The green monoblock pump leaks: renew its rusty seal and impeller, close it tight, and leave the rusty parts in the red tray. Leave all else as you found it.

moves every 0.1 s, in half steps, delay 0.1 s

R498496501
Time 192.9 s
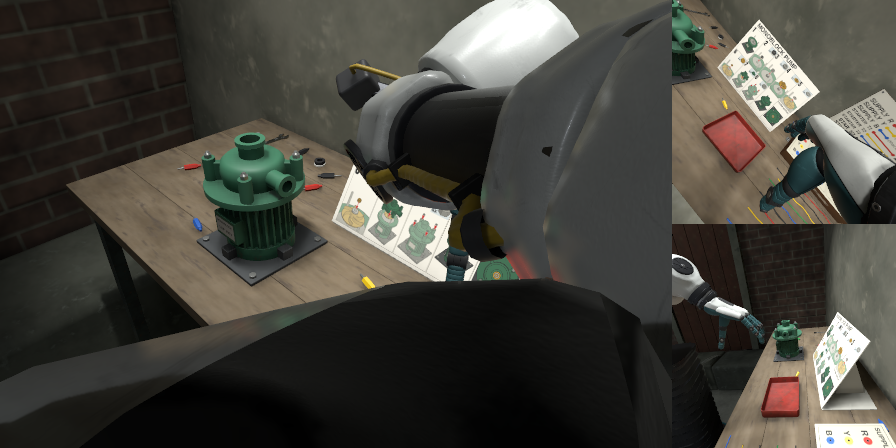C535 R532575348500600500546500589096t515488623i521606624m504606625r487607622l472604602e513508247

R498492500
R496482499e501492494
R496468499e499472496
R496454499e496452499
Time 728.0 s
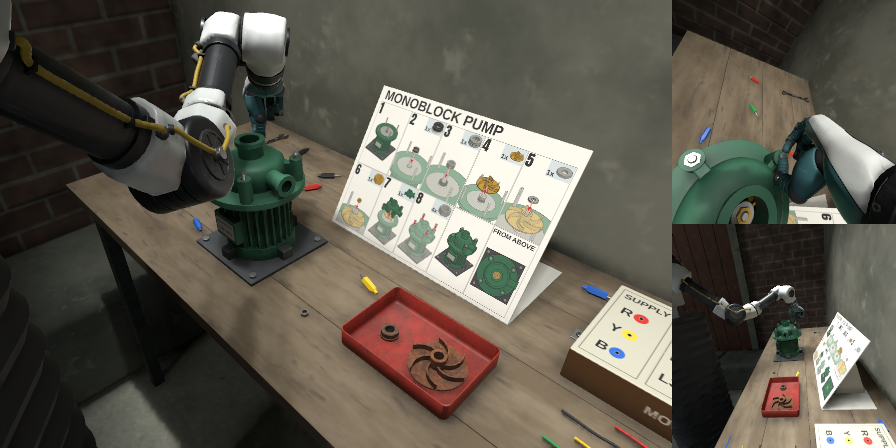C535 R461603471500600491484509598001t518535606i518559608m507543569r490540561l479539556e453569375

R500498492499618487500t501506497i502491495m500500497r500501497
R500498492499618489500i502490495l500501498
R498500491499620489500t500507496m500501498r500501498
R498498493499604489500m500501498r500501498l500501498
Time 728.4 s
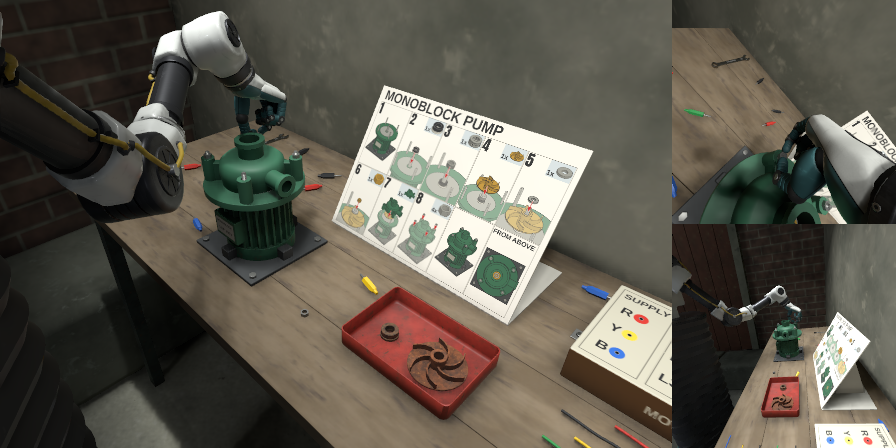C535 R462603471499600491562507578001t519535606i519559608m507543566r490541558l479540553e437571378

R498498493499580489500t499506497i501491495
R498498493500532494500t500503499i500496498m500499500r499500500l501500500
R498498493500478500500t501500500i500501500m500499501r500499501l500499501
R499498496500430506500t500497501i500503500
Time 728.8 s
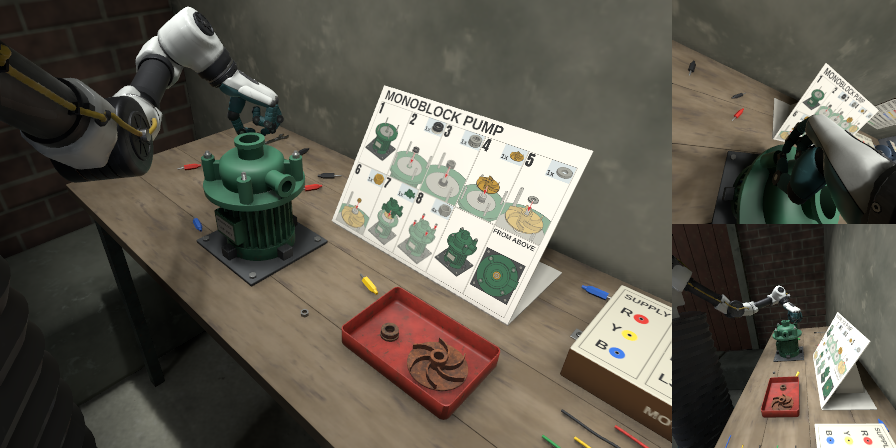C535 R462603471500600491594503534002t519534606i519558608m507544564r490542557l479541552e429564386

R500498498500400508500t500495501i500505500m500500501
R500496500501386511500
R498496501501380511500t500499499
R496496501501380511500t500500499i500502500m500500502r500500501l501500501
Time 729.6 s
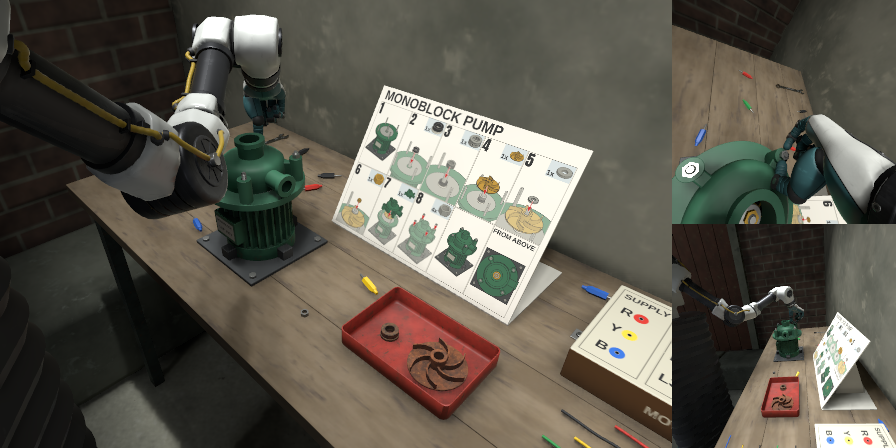C535 R462603471501600490476510596007t518531606i519563608m507543571r490540562l479539556e453568376

R496494499502416509500i499501499l500500501
R496492499502442507500t500498500i500498499
R497492497501492502500t500502498i501494497m500500498r500501498l500500498
R499494496500542498500t501504497i502492497m500500497r500500497
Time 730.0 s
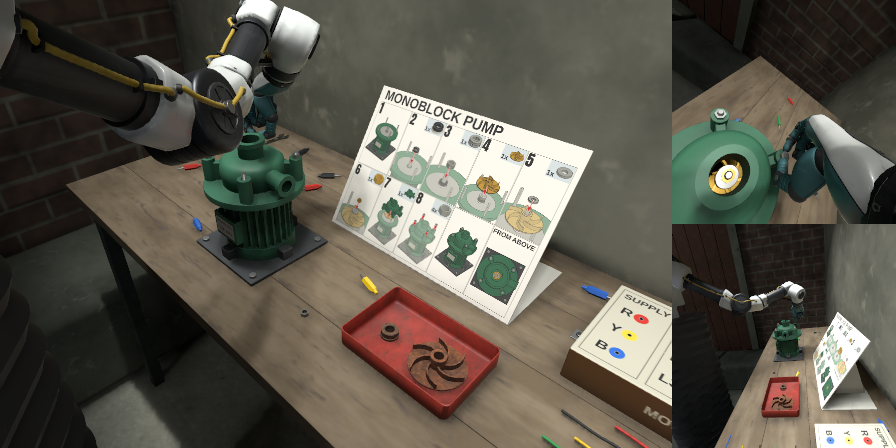C535 R461603471501600491425506566003t518534606i518561608m506543574r490540566l479539560e456556386

R500498494500574494500t500506497i501493497m500500497l501500497
R501498494500588492500t501507497i501492496m500500497r500500497
R500498494500598492500i501491496m500500497r500500497l501500497
R501498494500606490500i502490495m500500497
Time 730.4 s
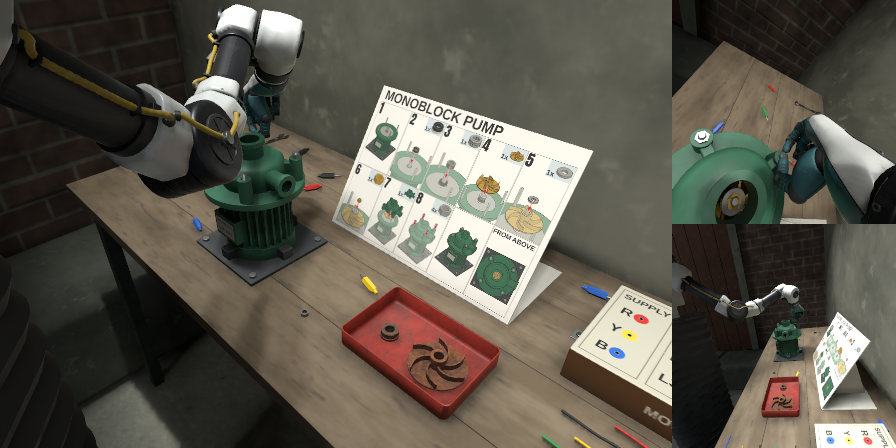C535 R461603471500600491461508592001t518535605i518559608m506543571r491540563l479539557e455565378

R500498494500610490500m500500497r500500497l500500498
R500498492500614490500t500507496m500500497l500500498
R500498492500618490500m501500497r499501497l500500498
R500498492499622487500m501500497l500501498
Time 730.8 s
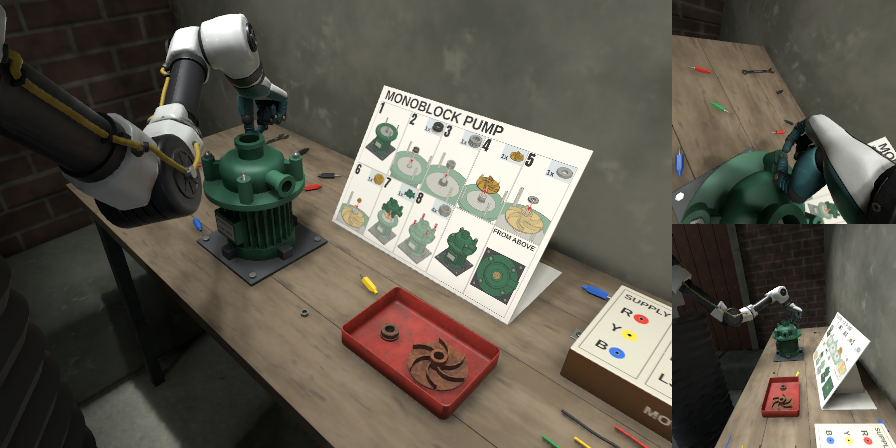C535 R461603471499600491538508592001t519535606i519559608m506543567r491540559l479539554e442572375

R498498493499610487500
R498498493499588489500m500501498r500501499l500501499
R498496493500548494500t500504498i501494497m500501500
R500496494500494500500t500501500i500499500m500500501r500500501l500499500
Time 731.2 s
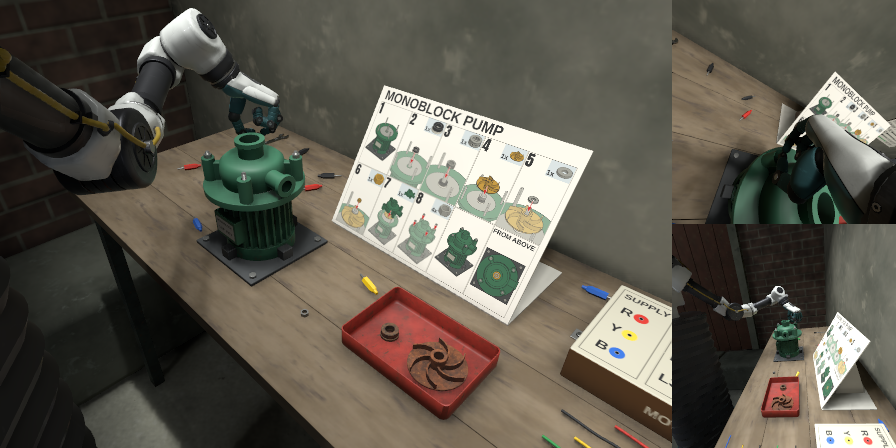C535 R461603471499600492592504540001t519535605i519559608m507544564r490541557l479540552e429566385

R500498494499444504500t500498500i500502500r500499501l500499501
R501498496500408506500t500496500i500505500
R500498500500390508500t500496501
R498496501501380511500t500498500
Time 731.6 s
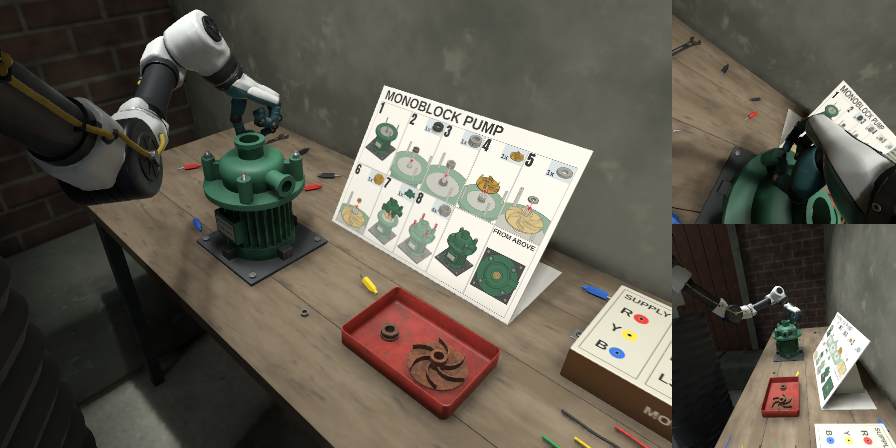C535 R462603470500600491576506565004t519533605i519561608m507544565r490540558l478540553e433570380

R497494503501380511500i499501500m500500501
R498494501501386511500t499499500m500499504r500500502l501500502
R496494501501392511500t499504501i500495500m499500509r500500508l501499507
R496494501501398511500i500495500m499500508
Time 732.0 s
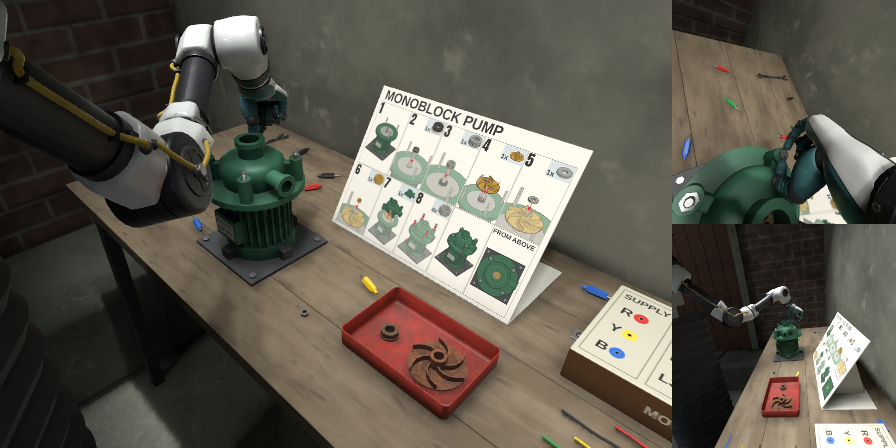C535 R462603471501600490500510600007t519531606i518564608m507543566r490540558l478539553e450571375

R496494501501402511500i499500500l500500504
R496494499501414511500t500502500
R496492499502428509500t500498499i501498499
R497492497501454504500t500502498i501493498m500500499r500500499l500500499
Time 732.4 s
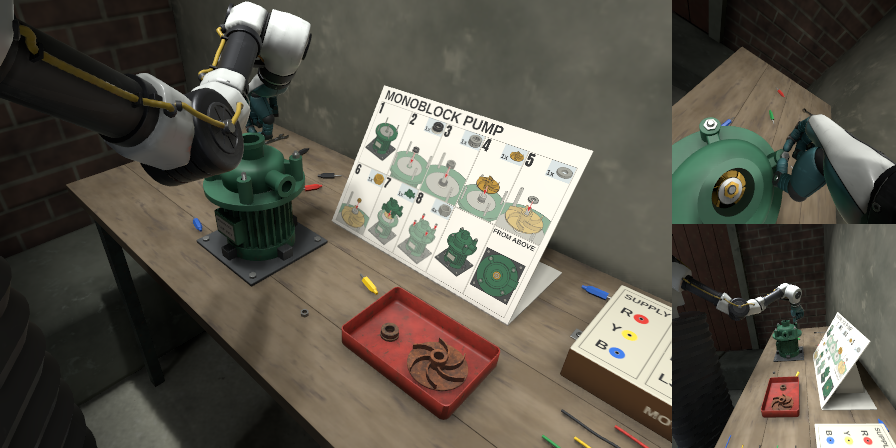C535 R461603471501600491436507576003t518534607i518562608m506543574r490540566l479539559e456560383

R497494497500482502500t500505496i501490496m500500497r500500497l501500497
Rt500507496i501491496m500500497
R499496496500500500500t501508496i502491496m500500497r500500497l501501497
Rm500500497r500500497l501500497
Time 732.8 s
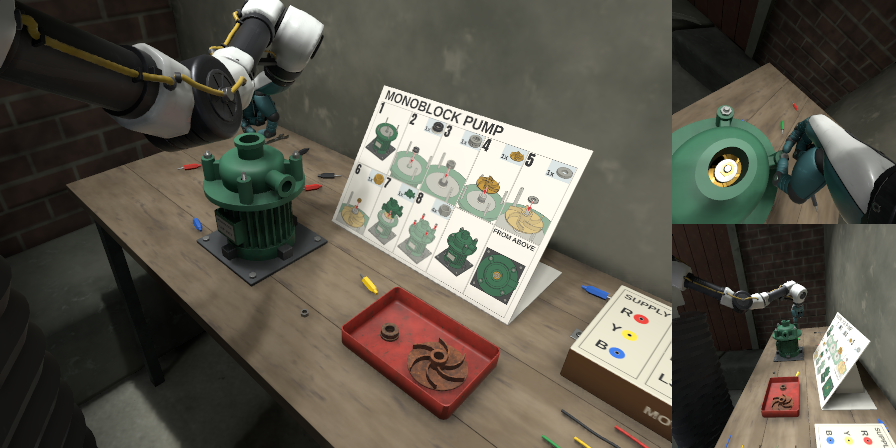C535 R461603471500600491421505561002t518534606i518558607m506543571r490540563l479539557e456554388

Rm500500497l500500498
R499496496500518498500m500500497r500500497l500500498
R501496496501544496500
R501498494500568494500t500508496m500500497r500501497l500501498
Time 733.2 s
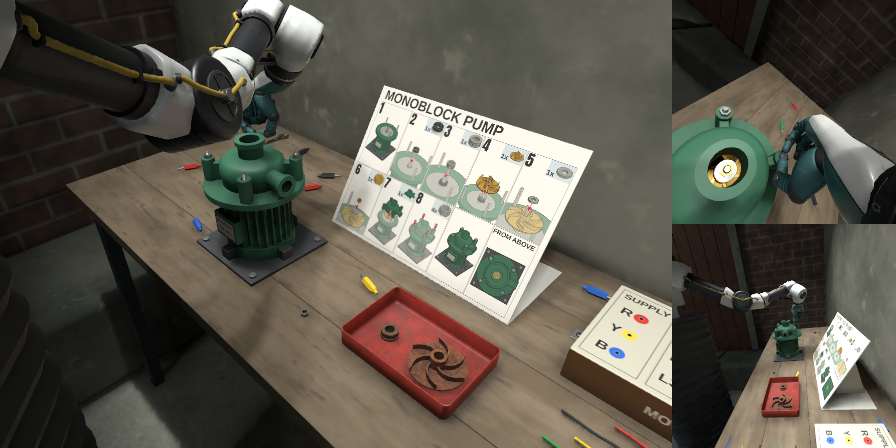C535 R461603472500600491424506565001t518534606i519558608m506543568r490540560l479539554e456555387

R501498494500584492500
R501498494500594492500
R501498494500602492500t501508496i501491495m500501498r499501499l500501499
R501498494500606490500
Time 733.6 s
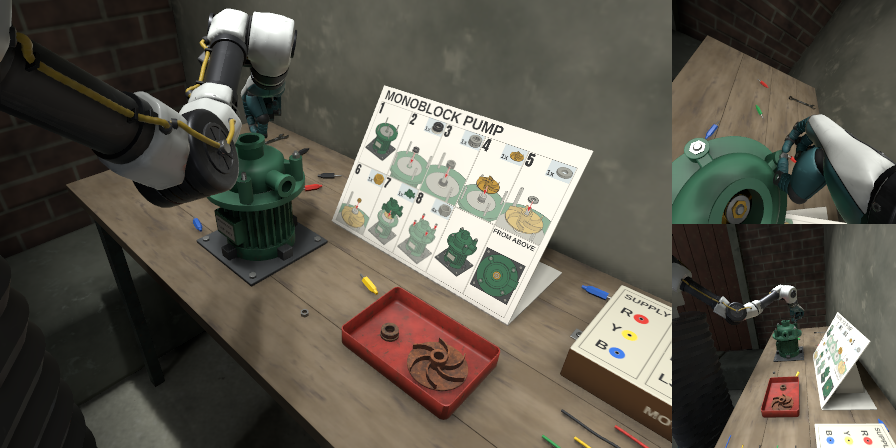C535 R461603471500600491472508596001t518535606i519559608m506543565r490541557l479540552e454567376

R502498492500612490500
R502498492499616489500m500501499r500501499l500501499
R500498492499620489500
R500498492499616487500
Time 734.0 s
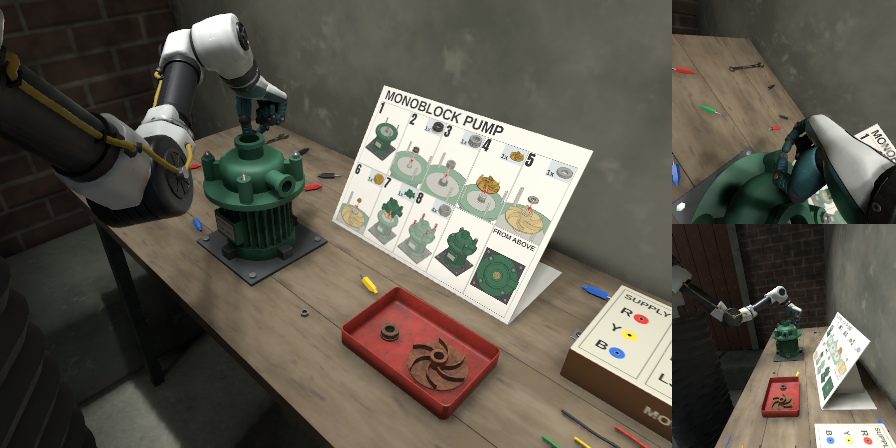C535 R461603471499600492550508586001t519535606i519559608m506545563r490542557l478541551e440572376

R498498491499598487500
R498498491498568491500t500506497i501493496r500501500
R500498494499516498500t500502499i500497499r500501500
R500498494500462502500t500499500i500501500r500499500
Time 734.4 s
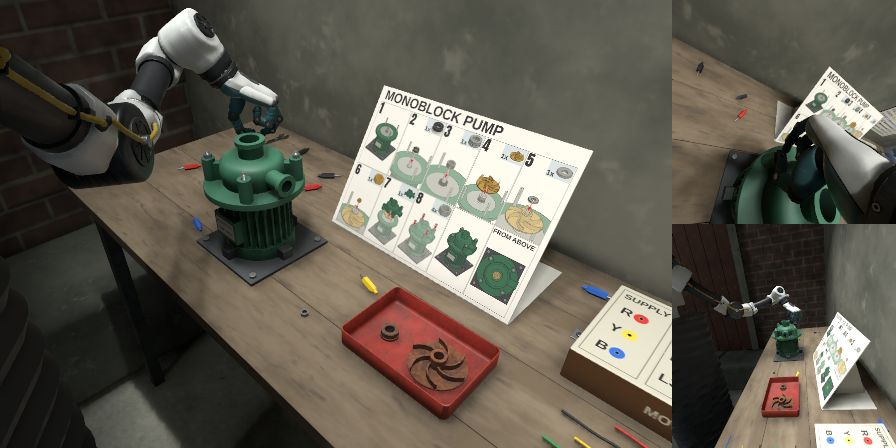C535 R461603471500600492594503534002t519535606i519559608m506545563r490542556l478542551e429565386

R501498496500420506500t500496501i500504500r500499500
R500498498500394510500t500495501i500505500
R498498501500382510500t500497500
R497496503501382511500i500502500m500500501r500500501l500500501
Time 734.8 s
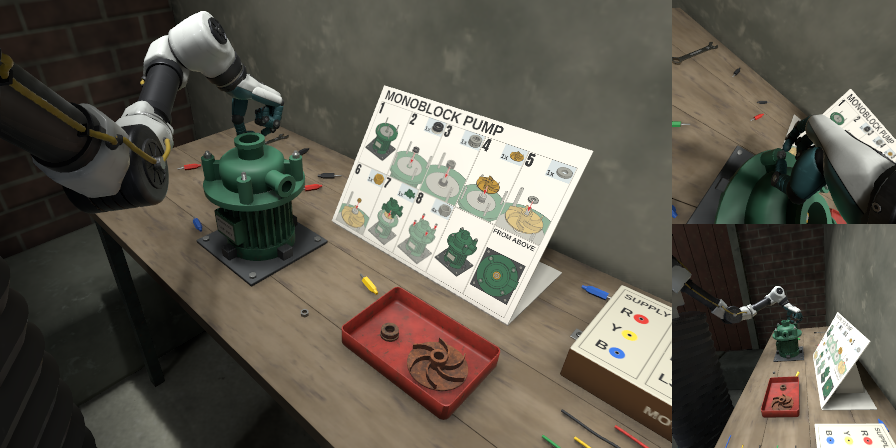C535 R462603470500600491567507574007t520532607i519562608m506545563r490542556l478542551e436571378

R495496503501386511500t499500500i499501500m500499504r500499502l501498502
R496494501501388511500t498503500i499496500m500498512r500498510l501497509
R496494501501396511500t498505500i499495500m500499510
R498492500501400511500i500495500
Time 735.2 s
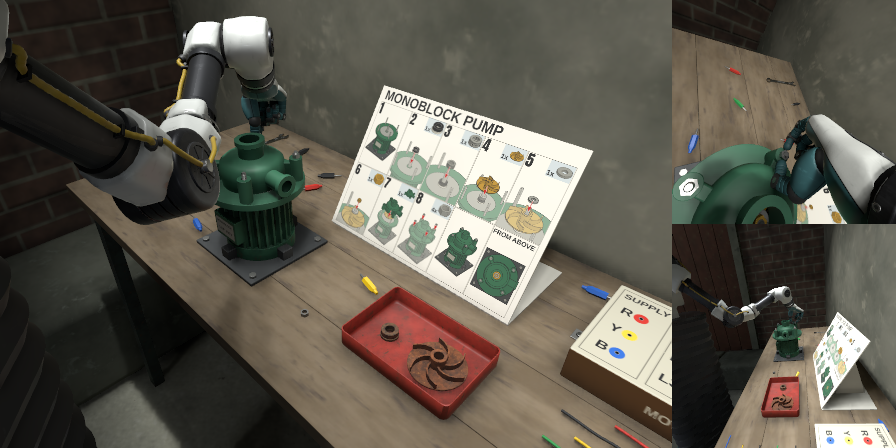C535 R462604471501600490489510599007t519531606i518563608m506544568r490540560l479540554e451569375

R496494499501408511500i500500499
R496494499502422509500t500498500i500498499
R497492497502452507500t500501498i501494497m500500499r500501498l500500498
R497494497502502500500t501505496i502491496m500500497r500500497
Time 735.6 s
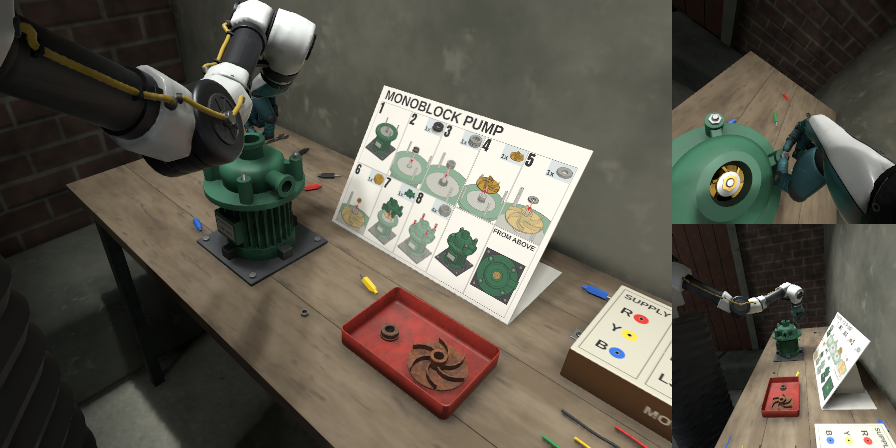C535 R461603471501600491430507571003t518535606i518561608m506544574r490540566l479539560e456558385

R499496496499548496500t501508496i502491495m500500497r500500497l501500497
R501496494500578494500t501507497i501492496m500500497r500500497l501501497
R501498494500592492500m500500497r500500497
R500498494500600492500m500500497r500500497l500500498
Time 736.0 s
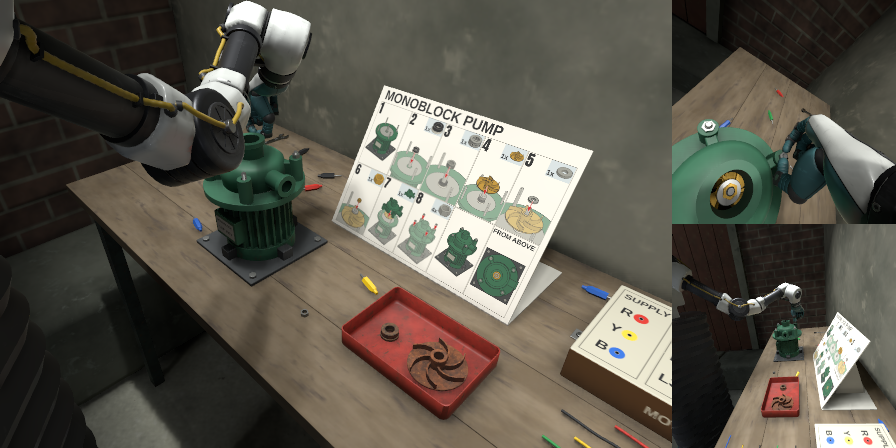C535 R461603472500600491449508586001t518535606i519559607m506544570r490540563l479539556e456563380

R500498494500606490500m500500497r500500497l500500498
R500498494500610490500i502491495m500500497l500500498
R500498492500616490500m500500497r500501497l500501498
R500498492500618490500m500500497l500501498
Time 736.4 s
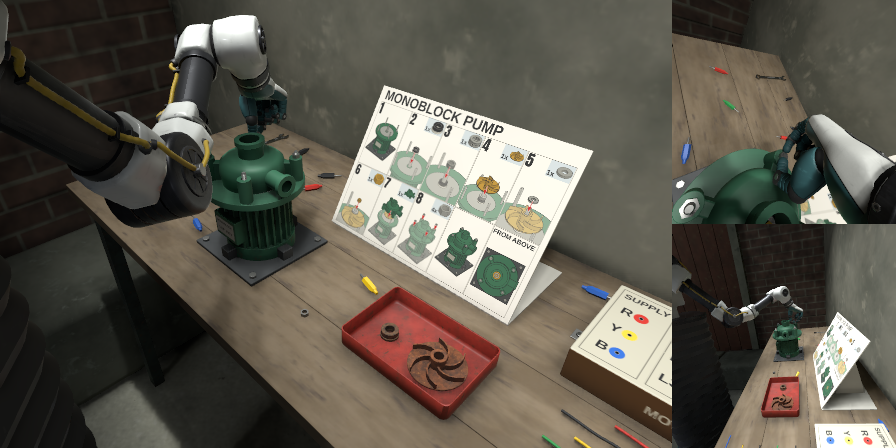C535 R461603471500600491522509597001t519535606i518559608m506544566r490540559l479540554e445572375

R500498492499620487500m500501498
R498498493499606487500m500501498r499501499l500501499
R498496493500582490500i501492496
R500496494501536496500t499503498i500496498r500501500
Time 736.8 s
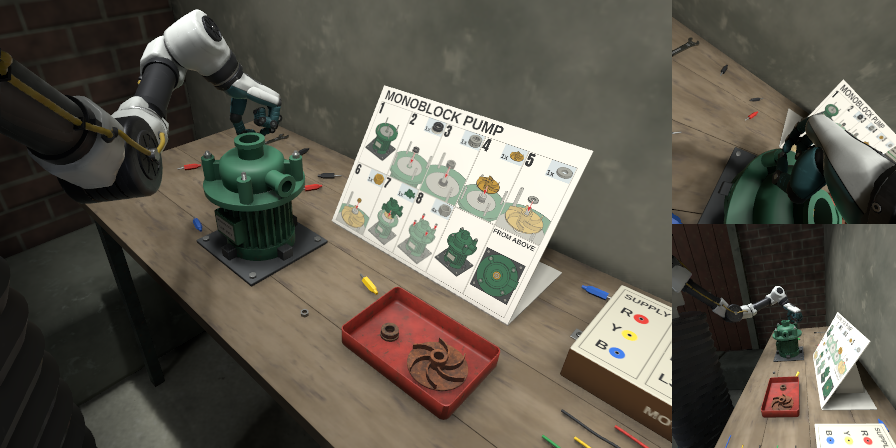C535 R461603471499600491587505549002t519535606i519559607m506544563r490541557l478541552e431567383

R499496496500484500500t501500500i500501500m500499501r501499500l500499500
R499498496499436504500t500498500i500503500
R500498498500402508500t500496501i500505500
R500496500501386511500
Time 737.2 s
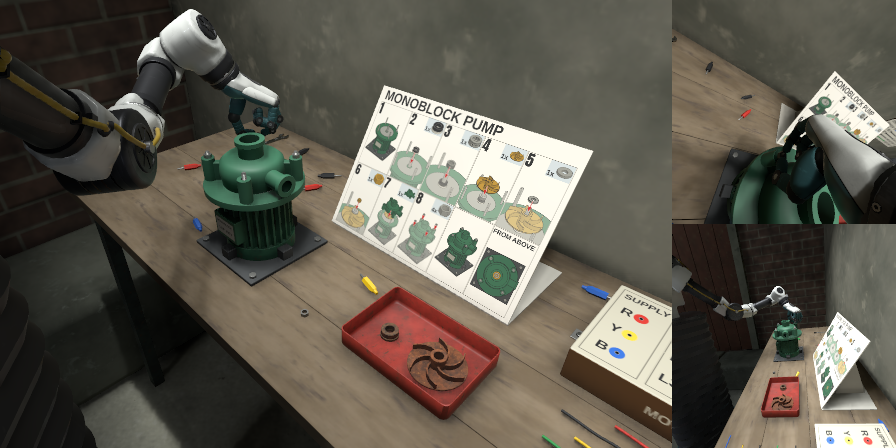C535 R462603470500600491585505553002t519534605i519560607m506544564r491541557l478541552e431568382

R498494501501382511500t500498500m500500501r500500501l500500501
R497494503501384511500t499499500m500500505r499500503l500500503
R495494503501388511500m500500506r500499503l501499503
R496494501501392511500t499505501i500496501m500500509r499500508l501499507
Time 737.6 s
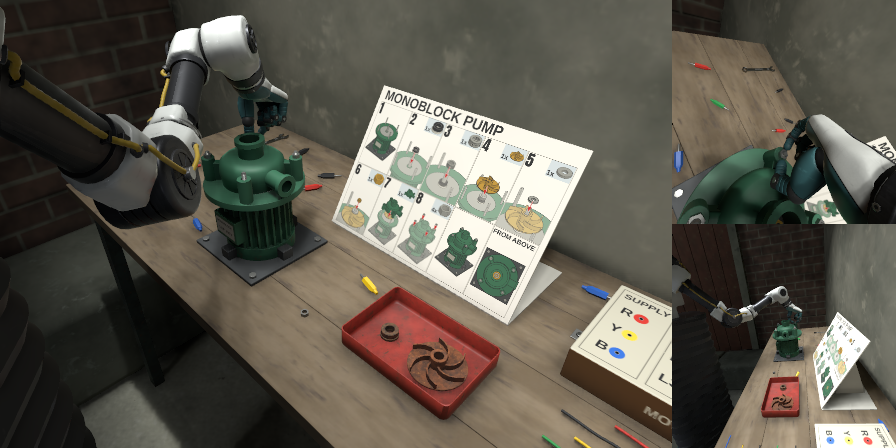C535 R462604471500600490517509598008t519531606i518563607m506544565r491540558l478540553e446572375

R496494501501398511500t499505500
R498492501501406511500i499498500
R496492499502416509500i499502500
R496494499502436509500t500500499i501496498
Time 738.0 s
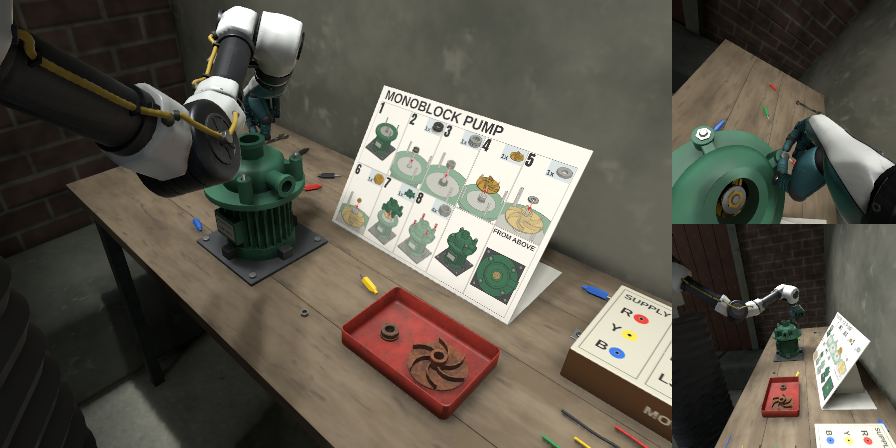C535 R461604471501600490445508583002t518535607i518561608m506543574r490540566l479539559e456562381

R497494497501482504500t500502498i501494498m500500497r500500497l500500497
R499494498500532498500t500501498i501495498
R500496494500568494500t500502499i500496499m500500497r500500497
R501498494500588492500t501503499i501495498m500500497r500501498l500501498
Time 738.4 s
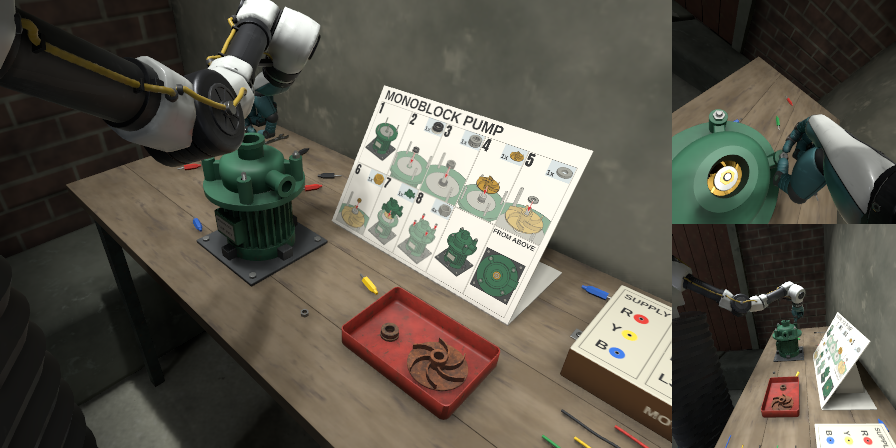C535 R461603472500600491432506573002t518535605i518559607m506543572r490540564l478539557e457559384

R501498494500598492500t501504499m500500497r500501498
R501498494500604490500i501493497m500500497r500501497l501501498
R500498494500608490500t500504498m500500497l501500498
R500498494500614490500t500505498i501492496r500501498l500500498
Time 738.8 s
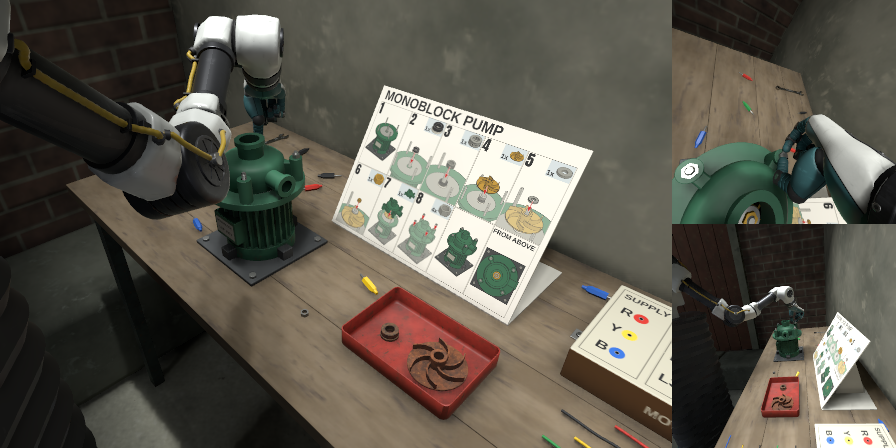C535 R461603471500600491494509599001t518535606i519559608m506544568r490541561l478540555e451570375

R500498494499618489500t500505497m500501498r500501498
R500498494499620487500t500506497i502491495m500501498r500501498l500501498
R498498493499612487500t500507496m500501498r500501498
R498498493500592490500i502491495m500500498r500501498
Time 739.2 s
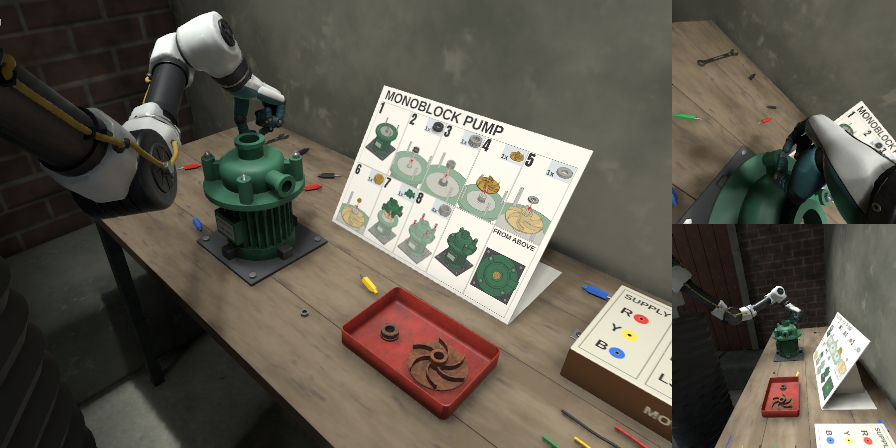C535 R462603471499600491571507570002t519535606i518559608m506544565r490542558l478541553e435570379

R498498493500566492500m500500498l500500499
R498496493499532496500
R499496496499510498500r500500499
hold
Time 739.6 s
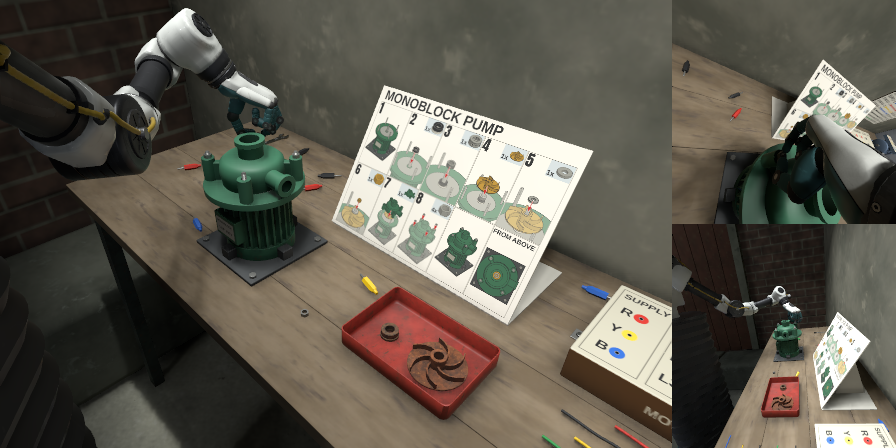C535 R461603471500600492596502528002t519535605i519559608m507545563r490543557l478541551e428564387

hold
R499498496500476502500t499505498i500494497
R499498496501446504500t500501499i500498499
R501498496500416508500t500498500i500502500
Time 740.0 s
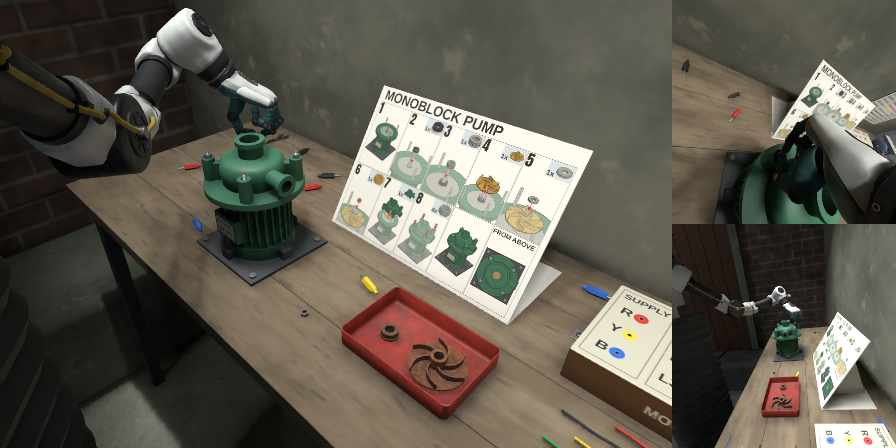C535 R461603471500600491594503533002t519535606i519559608m507545563r490543556l478541551e428564386

R500498498500394510500t500496501i500504500
R498496501501382511500t500495500i500504500
R495496503501378511500t500498500
R495494503502384509500
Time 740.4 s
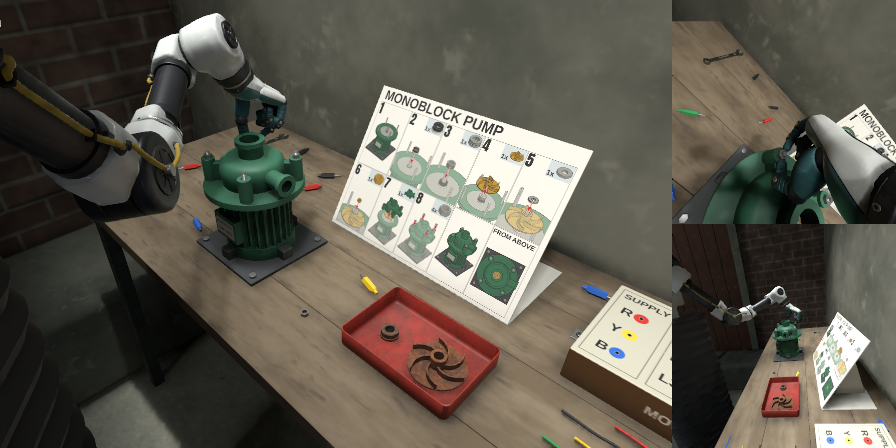C535 R462604470500600491549508586007t519531606i519562608m507545563r490543556l478541551e440572376

R496494501502390509500t499503501i500497500m500499508r500498508l501498506
R496494501501394511500t499504501i500496501m500499511r500497510l501498508
R496494501501400511500i499500500
R496494499501406511500t499503500
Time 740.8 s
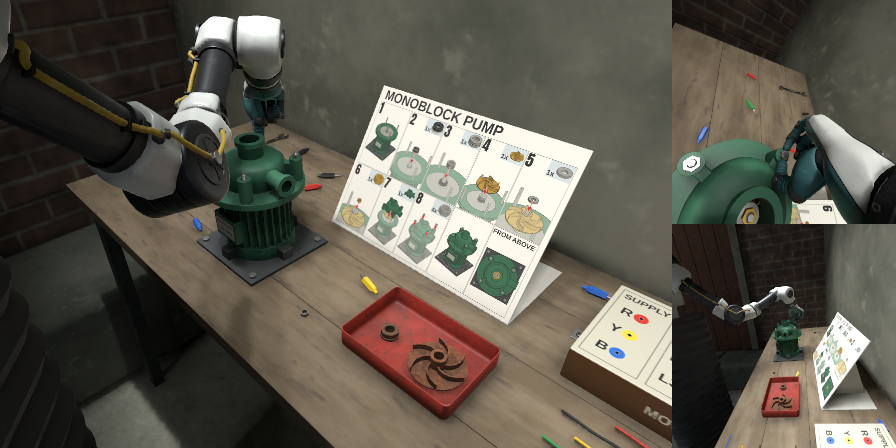C535 R462604471501600490471510595004t518533606i518561608m507543570r490541563l479539556e454567377

R497494497502422509500t499501500l500500501
R496492499502452507500t500500499i501496499
R498492500502502500500t500501498i501494498m500500498r500500498l500500498
R499494498501548496500t501502498i501494498m500500497r500500497
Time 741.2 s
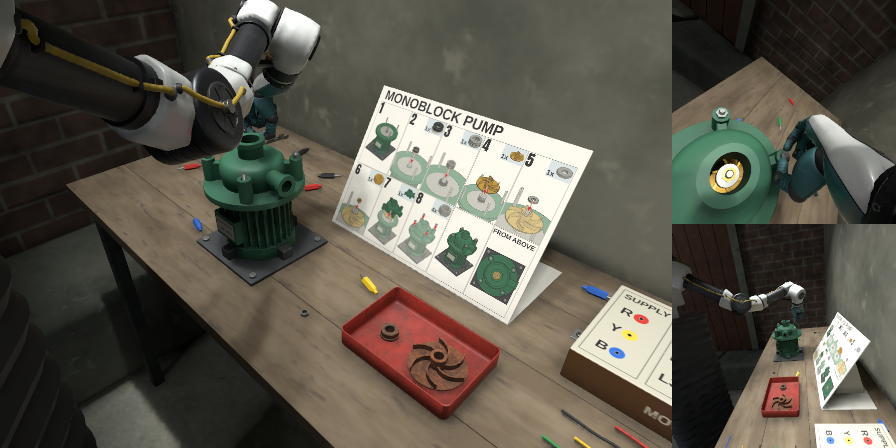C535 R461604471500600491426506566003t517534607i518561607m507544574r490540566l479539559e456556386

R500498494500576494500i500496499m500500497r500500497l501500497
R500498494500590492500t500503499m500500497r500500497
R500498494500600492500t500503499i501495498m500500497l500501498
R500498494500606490500t500504498i501493497m500500497r500501498l500501498
